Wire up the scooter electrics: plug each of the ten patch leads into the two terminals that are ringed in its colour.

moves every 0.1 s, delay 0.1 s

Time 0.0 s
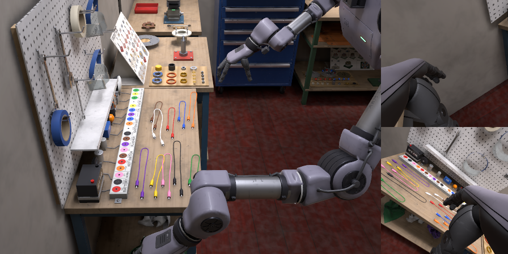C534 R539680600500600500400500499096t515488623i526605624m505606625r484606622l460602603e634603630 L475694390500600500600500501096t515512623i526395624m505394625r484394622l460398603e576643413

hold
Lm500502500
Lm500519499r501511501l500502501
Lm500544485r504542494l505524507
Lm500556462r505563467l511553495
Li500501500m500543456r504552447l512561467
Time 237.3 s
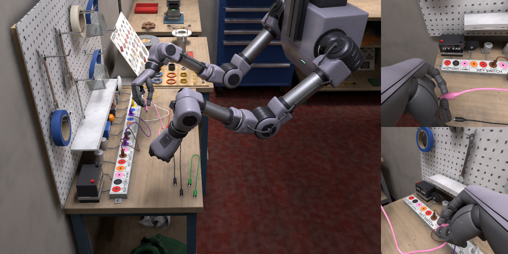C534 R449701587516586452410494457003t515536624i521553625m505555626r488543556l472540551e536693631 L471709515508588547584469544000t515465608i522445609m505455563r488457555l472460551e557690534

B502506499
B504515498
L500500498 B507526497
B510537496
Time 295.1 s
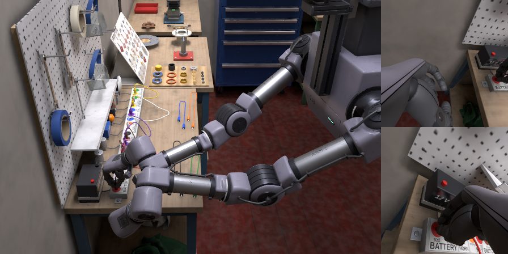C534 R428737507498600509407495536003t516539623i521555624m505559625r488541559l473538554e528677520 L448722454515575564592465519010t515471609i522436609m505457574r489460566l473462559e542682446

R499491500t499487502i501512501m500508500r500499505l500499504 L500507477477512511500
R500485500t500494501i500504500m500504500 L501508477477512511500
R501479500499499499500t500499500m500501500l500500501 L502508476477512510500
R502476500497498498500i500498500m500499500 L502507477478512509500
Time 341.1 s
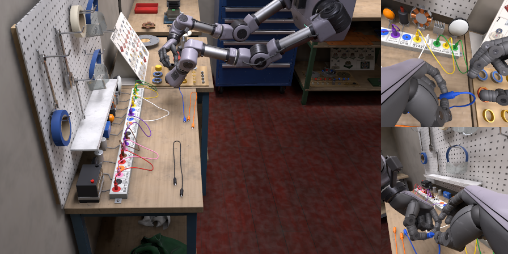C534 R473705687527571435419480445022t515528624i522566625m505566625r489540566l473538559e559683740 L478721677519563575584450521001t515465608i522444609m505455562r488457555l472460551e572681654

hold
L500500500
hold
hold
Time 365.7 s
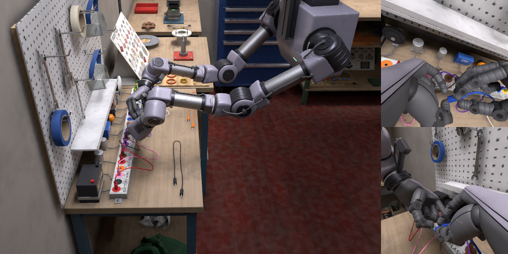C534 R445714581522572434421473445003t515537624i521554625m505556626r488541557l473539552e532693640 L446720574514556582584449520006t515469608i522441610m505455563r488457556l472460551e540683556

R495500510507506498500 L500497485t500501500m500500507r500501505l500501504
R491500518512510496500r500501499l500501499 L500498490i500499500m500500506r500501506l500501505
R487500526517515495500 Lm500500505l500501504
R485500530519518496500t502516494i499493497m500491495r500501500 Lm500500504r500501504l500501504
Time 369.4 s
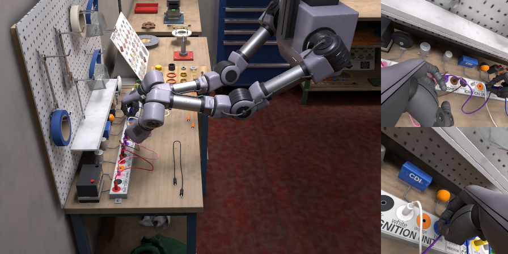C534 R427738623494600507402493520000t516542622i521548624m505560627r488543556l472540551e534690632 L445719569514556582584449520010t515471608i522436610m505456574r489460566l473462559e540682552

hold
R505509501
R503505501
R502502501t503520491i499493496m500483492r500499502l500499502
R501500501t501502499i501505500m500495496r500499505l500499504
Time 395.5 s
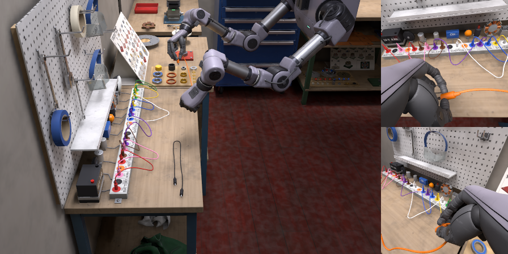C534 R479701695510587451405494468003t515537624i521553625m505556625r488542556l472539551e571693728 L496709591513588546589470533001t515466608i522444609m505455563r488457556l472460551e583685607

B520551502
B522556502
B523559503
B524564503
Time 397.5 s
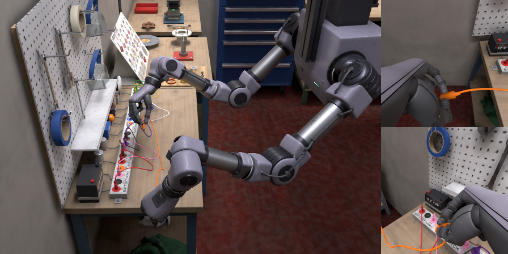C534 R449701551512587452407494465003t515537624i521553625m505556625r488542556l472539551e540693588 L470708448511588546588470537001t515466608i522444609m505455563r488457556l472460551e556685467

B516540502
B514536501
B511529501
B509523501
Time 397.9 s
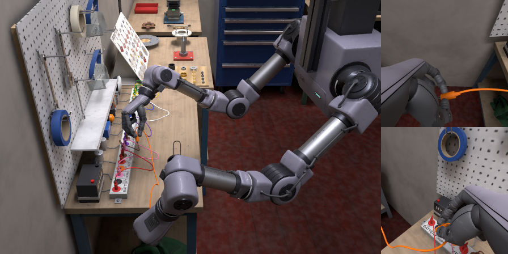C534 R445701532512587452407494464003t515537624i521553625m505556625r488542556l472539551e536693570 L467708429510588546588470537001t515466608i522444609m505455563r488457556l472460551e553685449

B507517501
Lt501494498i499507496 B504511500
B501505500
hold
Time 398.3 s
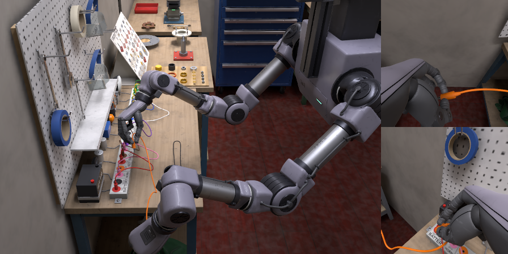C534 R444701524513587452407493464003t515537624i521553625m505556625r488542556l472539551e534693562 L465708420510588546588470538001t515466608i522444609m505455563r488457556l472460551e551685441

hold
hold
hold
hold
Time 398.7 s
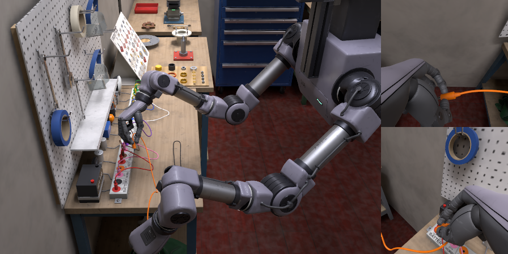C534 R444701524513587452407494464003t515537624i521553625m505556625r488542556l472539551e534693561 L466709421510588546588470538001t515466608i522445609m505455563r488457556l472460551e552685441

hold
hold
R498502514502503500500 L496501514503500500500
R495504529505507500500 L493503529507500500500
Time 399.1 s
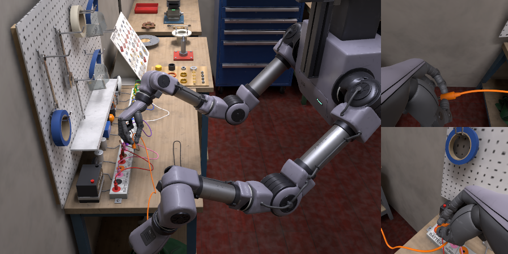C534 R444701524513587452407494464003t515537624i521553625m505556625r488542556l472539551e534693561 L466709420510588546588470538001t515466608i522445609m505455563r488457556l472460551e552685441

R492507544507511500500 L489506544510500499500
R491508552508513500500 L487508550512500499500
R490510556509514500500 L485508555514500499500
R490509556510514500500 L486508556514500499500
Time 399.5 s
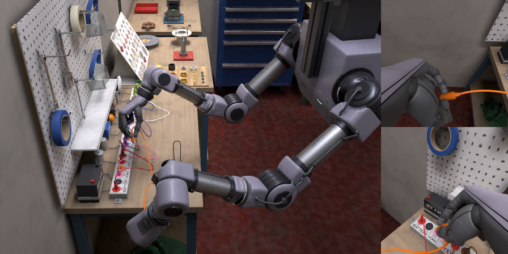C534 R441703540507591458403496477003t515537624i521553625m505556625r488542556l472539551e534696568 L462710436511581557587465534001t515466608i522445609m505455563r488457556l472460551e549687448

R489510557510514499500 L485508557514500499500
R489511557509514499500 L485510557513500499500
R489512558509514500500 L485511558514500499500
R490513557510514500500 L486510557514500499500
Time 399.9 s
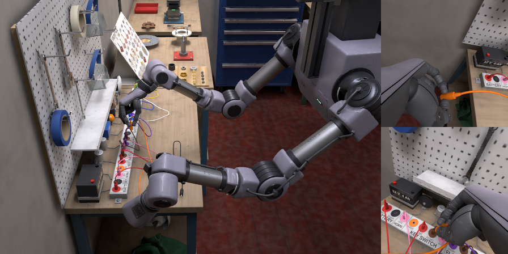C534 R436708564500595470400499496003t515537624i521553625m505556625r488542556l472539551e534697579 L456713460513569572587457526001t515466608i522445609m505455563r488457556l472460551e547688458

R490513556510514500500 L486511556514500500500
R489512555510514500500 L485511555513499500500
R489512555510514500500 L486511551512499499500
R489514555509514500500 L488509546511500499500
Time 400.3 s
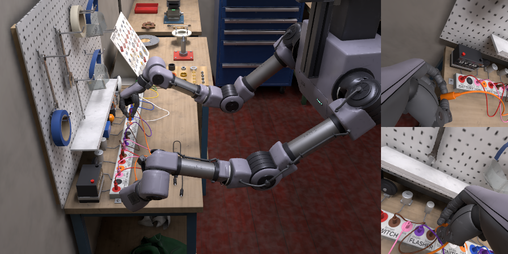C534 R432713587496598483401499516003t515537624i521553625m505556625r488542556l472539551e534696589 L450717484513553584586452517001t515466608i522445609m505455563r488457556l472460551e545687468

R490515551508513500500 L491507534508500500500
R491518544508511500500 L494505522505500500500
R493521531506508500500 L497503510
R495524518504505500500 L499501502501499500500
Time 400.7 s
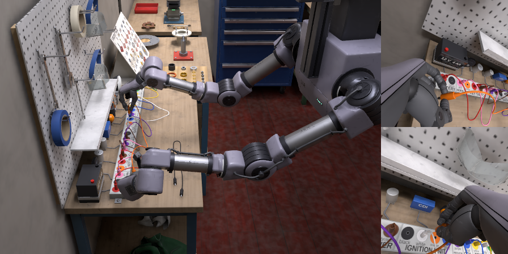C534 R428719609495600496406496533003t515537624i521553625m505556625r488542556l472539551e532694596 L447720500514542590585449511001t515466608i522445609m505455563r488457556l472460551e542684474

R497524507
R499523502 L501500500500500500500
R499518499
R499512499
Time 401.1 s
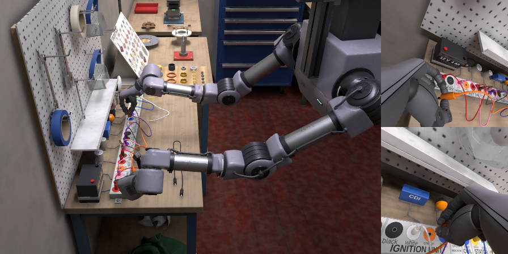C534 R427729614495600499407495537003t515537624i521553625m505556625r488542556l472539551e532694596 L446720500513542590585449511001t515466608i522445609m505455563r488457556l472460551e542684474

hold
R500502500
hold
hold
hold
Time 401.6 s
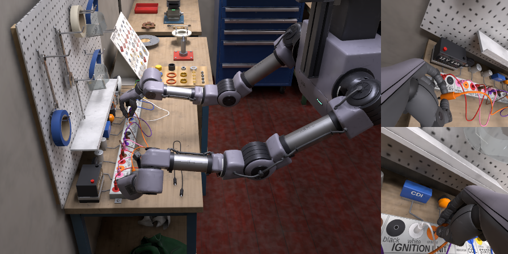C534 R426732614495600499407495537003t515537624i521553625m505556625r488542556l472539551e532694595 L446720500514542590585449511001t515466608i522445609m505455563r488457556l472460551e542684474

Lt503493498i500506497
R501500501
L500500501
hold
hold
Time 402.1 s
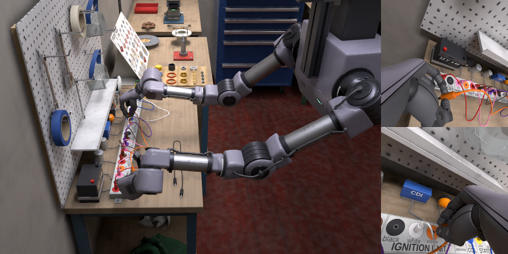C534 R427732614495600500407495537003t515537624i521553625m505556625r488542556l472539551e532694596 L446720500514542590585449511001t516466609i522445609m505455563r488457556l472460551e542684474

hold
R499501499501500500500
R499503498502500499500
R498503497502500499500
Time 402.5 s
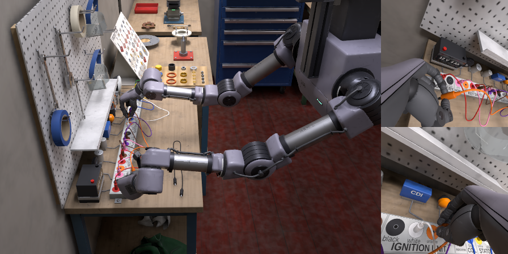C534 R427733614495600501407495537003t515537624i521553625m505556625r488542556l472539551e532694595 L446720501514542590585449511001t516466609i522445609m505455563r488457556l472460551e542684475

R499503497502500499500
R499506498
R500508499
R501506500
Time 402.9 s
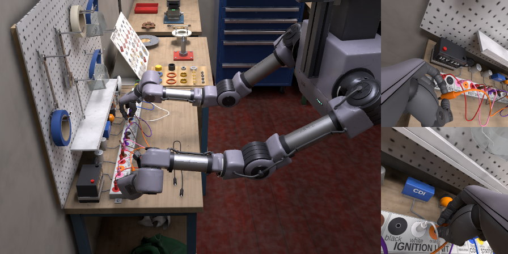C534 R426734613496600503407495537003t515537624i521553625m505556625r488542556l472539551e531694594 L446720501514542590585449511001t516466609i522445609m505455563r488457556l472460551e542684475

R502506500
hold
hold
hold
R503505500t504529487i499485494m500485493l500501500
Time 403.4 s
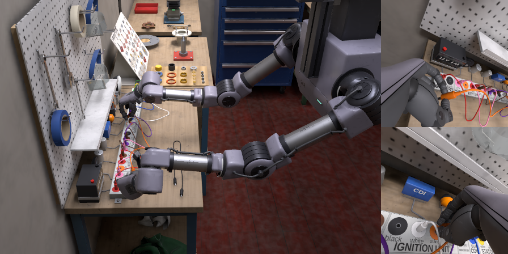C534 R426735613496600503407495537002t515537624i521553625m505556625r488542556l472539551e532694593 L446720501514542590585449511001t516466609i522445609m505455563r488457556l472460551e542684475

Rt505534483i499482492m500483491
R504507500t505534482m500483490r500501500
R505510499t505534482i498481491m500482490
R506512499
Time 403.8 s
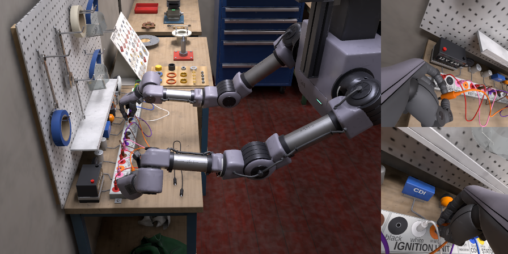C534 R426735614495600503407494537001t515539624i521553625m505556625r488543556l472540551e532695594 L446720501513542590585449511001t516466609i522445609m505455563r488457556l472460551e542684475

R507514498
R508517498 Lt501493496i500505497
R508518498
hold
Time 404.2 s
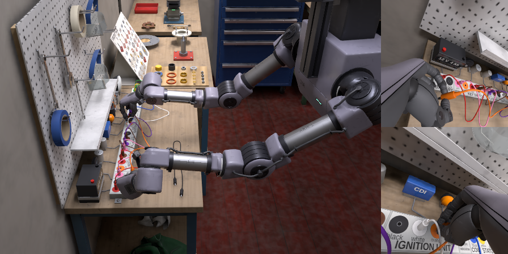C534 R427736613494600503407493537000t515539623i521552625m505557626r488543556l472540551e533696594 L446720501513542590586449511001t516466608i522445609m505455563r488457556l472460551e542684475

R508517498
hold
hold
R505510499
R503506499t505530484i499487493
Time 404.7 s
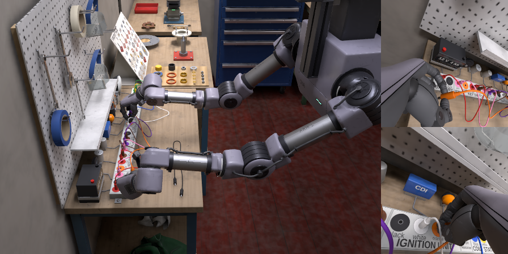C534 R427737613494600503407493537000t515541623i520548624m505559626r488543556l472540551e534696593 L446720501513542590586449511001t515466608i522444609m505455563r488457556l472460551e542684475

R501503500t503522490i500494496m500485492r500499502l500499502
R500500500t501503498i501506500m500496497r500497506l501498505
R500499500t500490502i501515502m500504499r500498506l500498505
R500499500t500487502i501515502m500505499r500499506l500499505
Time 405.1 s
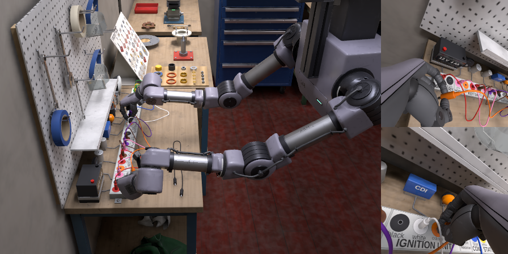C534 R427736613496600503407495537000t515541623i521550623m505560626r488542558l472539553e533695593 L446720501513542590585449511001t515466608i522444609m505455563r488457556l472460551e542684475

R499496501499500500500t500487502i501513502r500499505l500499505
R499494502498500501500t500491501i500505500
R498492503498500502500t500494500i500501500
R499493502498500501500m500499500r500500501
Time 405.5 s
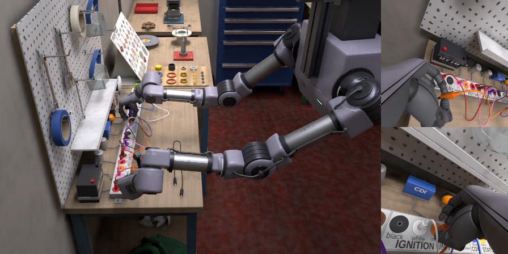C534 R427735613495600501407495537022t515528624i522565625m505565625r489540565l473538559e532695594 L446720501514542590585449511001t515466608i522444609m505455563r488457556l472460551e542684475

R499495501t500499500m500499500
Rt500502500
Rt500504500
hold
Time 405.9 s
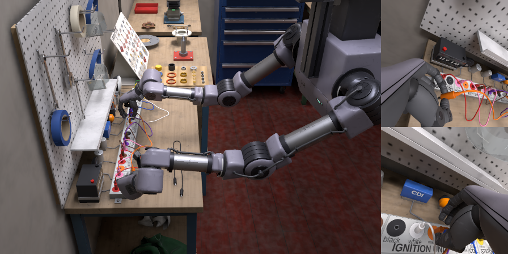C534 R426733614495600500407495537024t515526624i522565625m505564625r489540566l473537560e532694595 L446720501514542590585449511001t515466608i522444609m505455563r488457556l472460551e542684475

hold
hold
hold
R503499501
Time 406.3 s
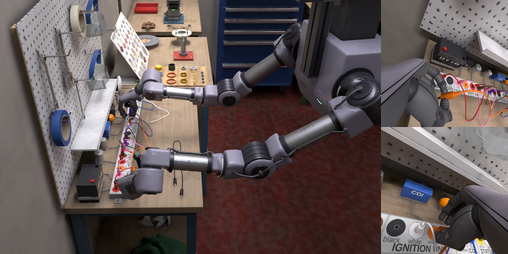C534 R426733614495600500407495537020t515529624i522565625m505564625r489540566l473537560e532694595 L446720501514542590585449511001t515466608i522444609m505455563r488457556l472460551e542684475

R505499502t500501500i500498500m500498500
Rt500504500i500495500m500495500
R501502501t500504500m500495500
R500501500499500501500t500504500i500495500m500495500
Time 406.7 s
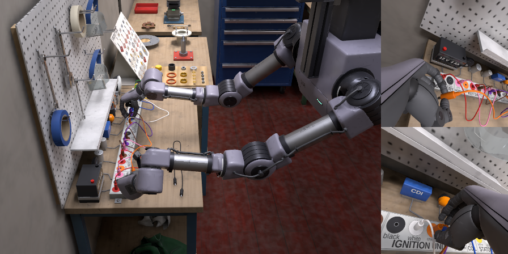C534 R428733615495600500407495537015t515531624i522562625m505561625r489540566l473537560e533695596 L446720501514542590585449511001t515466608i522444609m505455563r488457556l472460551e542684475

R500501500t500504500i500495500m500495500
Rt499504500i500495500m500495500
Rt499504500i499494500m500495500
Rt500504500i500501500m500495500
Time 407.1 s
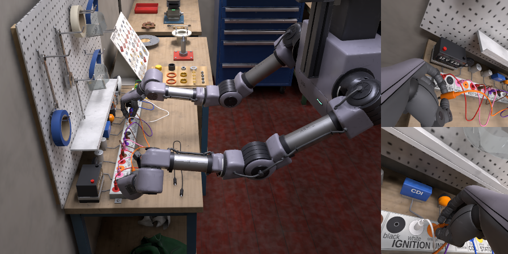C534 R428733615494600499407495537005t515536624i521556626m505555626r489540566l473537560e534695596 L446720501514542590585449511001t515466608i522444609m505455563r488457556l472460551e542684475

Rt500505500i500502500m500494500
R501503499t500500499m500494500
R502506499t500502500i500498500m500498499
Rt501509497i499493498m500495497r500500499l500500499
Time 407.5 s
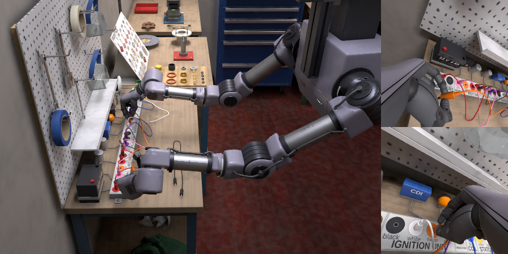C534 R427733615494600499407494537002t515537625i521557626m505552627r489540566l473537560e534695596 L446720501514542590585449511001t515466608i522444609m505455563r488457556l472460551e542684475

Rr500500497l500500498
Rl500500497
Rr500500497
Rr500501498l500501498
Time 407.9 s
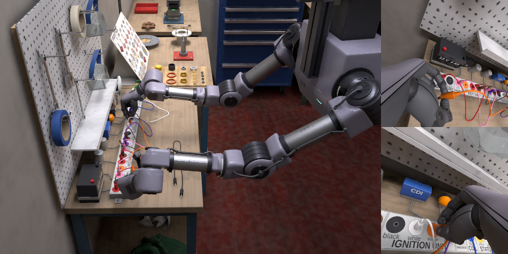C534 R428733615493600499407494537000t516538625i521556626m505548624r489540564l473537558e534696596 L446720501514542590585449511001t515466608i522444609m505455563r488457556l472460551e542684475

R500505498
R499505497
R499505497
hold
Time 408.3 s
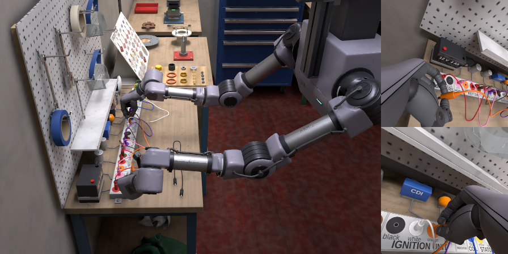C534 R427733615493600499407494537000t516538624i521556626m505547624r489541562l473538556e534695596 L446720501514542590585449511001t515466608i522444609m505455563r488457556l472460551e542684475

R502507498
R503510498
R505513497
R506515497
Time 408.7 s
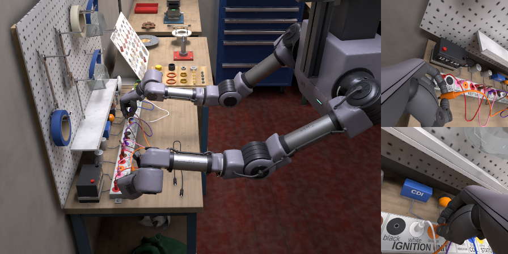C534 R427733614493600499407494537000t516539624i521556626m505547623r489541562l473538556e534695596 L446720501513542590585449511001t515466608i522444609m505455563r488457556l472460551e542684475

R507517497
R507519498
R508521498
R509522498
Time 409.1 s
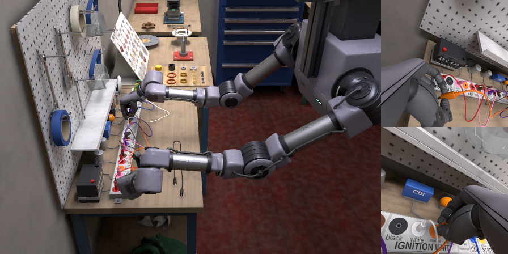C534 R427734614492600499407493537000t516539624i521557626m505545622r489541562l473538556e535697595 L446720501513542590586449511001t515466608i522444609m505455563r488457556l472460551e542684475

R510522498500500497500
Rt500509497r500500499l500500499
hold
Rt500510497i499488496m500500501r500501498l500500498
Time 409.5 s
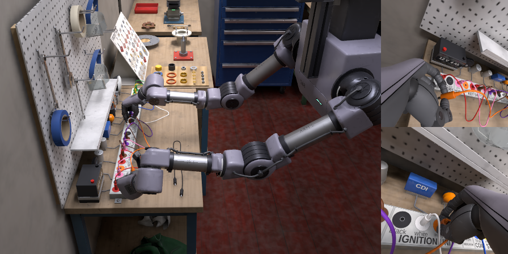C534 R428738613493600499407494537000t516540624i522561627m505545623r489541562l473538556e536698595 L446720501513542590586449511001t515466608i522444609m505455563r488457556l472460551e542684475

R504507499i499487496m500500501
R502503500t500505498i499491497m500504501r500500501l500500501
R500500500t499496500i500498498m500513502r500499504l500499503
R500499500t499489500i500503498m500518502r500499505l500499505
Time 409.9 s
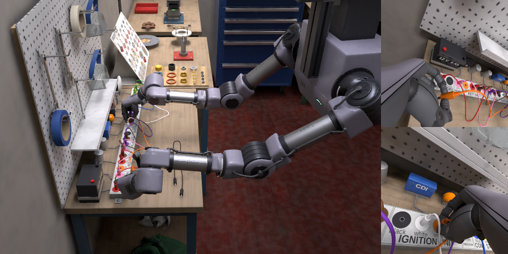C534 R428737613493600499407494537000t516541624i522562627m505546623r488541561l473538555e535697595 L446720501513542590585449511001t515466608i522444609m505455563r488457556l472460551e542684475

R500498500t499488501m500519503r500499505
R499495500t499488501i500502499m500516503
R498493500t499492500m500510501
R498491501i500501500m500501500
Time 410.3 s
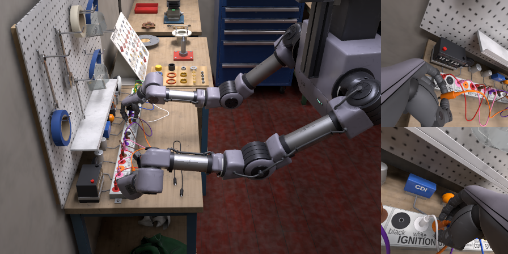C534 R428736613494600499407495537022t515529624i522565625m505566626r489540566l473537559e534696595 L446720501514542590585449511001t515466608i522444609m505455563r488457556l472460551e542684475

R498491501i500499500m500497500
R498494500i500499500
R499497500
Rt500501501
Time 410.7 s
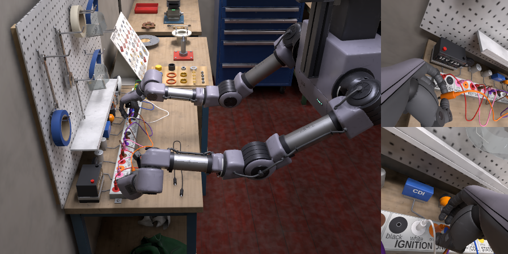C534 R427733614494600499407495537024t515526624i522564625m505565626r489540566l473537559e533695595 L446720501514542590585449511001t515466608i522444609m505455563r488457556l472460551e542684475

hold
Rt500502500
Rt500503500
hold
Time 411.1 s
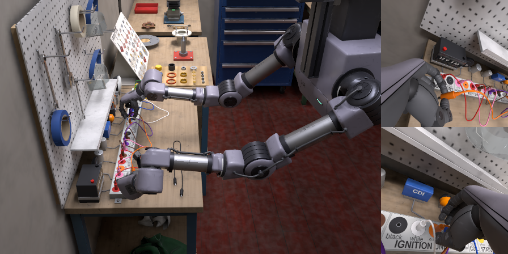C534 R427733614494600499407495537022t515527625i522564625m505565626r489540566l473537559e533695595 L446720501514542590585449511001t515466608i522444609m505455563r488457556l472460551e542684475

Rt500504500i500497500m500496500
R500499500t500505500i500496500m500494500
R500499501t500505500i500496500
Rt500505500i500496500m500494500
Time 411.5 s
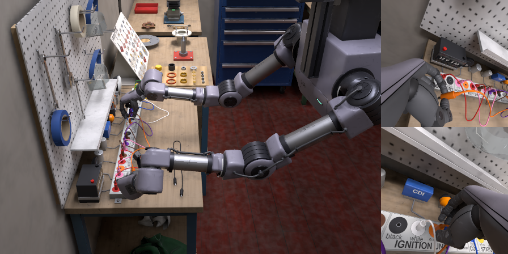C534 R427733614494600499407495537014t515532625i522561625m505561626r489540566l473537559e533695595 L446720501514542590585449511001t515466608i522444609m505455563r488457556l472460551e542684475

R500501500t500505500i500496500m500494500
Rt500505500i500496500m500494500
Rt500505500i500495500
Rt500501500i500495500m500500499
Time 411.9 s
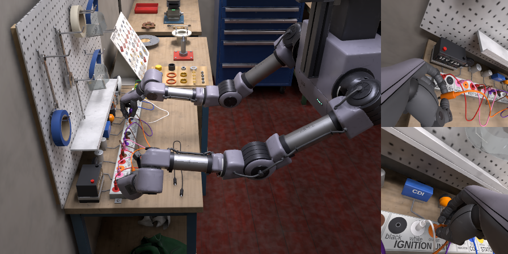C534 R427733614494600499407495537004t515536625i521557625m505555626r489540566l473537559e533695596 L446720501514542590585449511001t515466608i522444609m505455563r488457556l472460551e542684475

R501502500i500495500
R502504500t500507498i500498499m500495498r500500499
R502505500t501511497i500497498m500493498r500500498l500500499
R502505500r500500497l500500498
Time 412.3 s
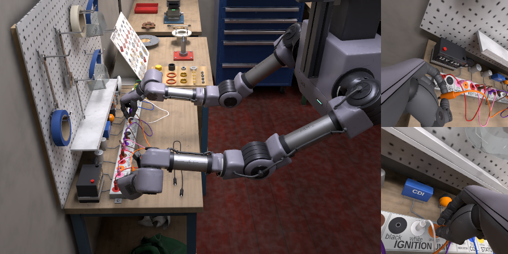C534 R427733614494600499407494537002t515537625i521554625m505554626r489540566l473537559e534696596 L446720501514542590585449511001t515466608i522444609m505455563r488457556l472460551e542684475

Rr500500497
R502505499r500500497l500500498
Rr500501498l500501498
R501505499
R499505499
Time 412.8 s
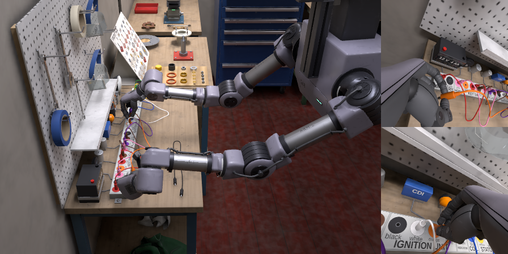C534 R427733614494600499407494537002t515538625i521554625m505554626r489541562l473538556e534696596 L446720501514542590585449511001t515466608i522444609m505455563r488457556l472460551e542684475

R498505499
hold
R501506499
R503509499
